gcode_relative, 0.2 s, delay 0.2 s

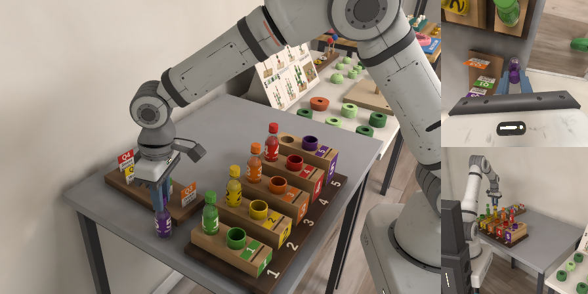R 626 -8 879, 0 0 -100, 26 97 0, 21. Base. Camera 471 610 1417, 5 -84 -54, -100 -6 1

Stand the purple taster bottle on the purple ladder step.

G91 G1 X-4.7 Y-11.4 Z39.8 A0.0 B0.0 C0.0 S16.0
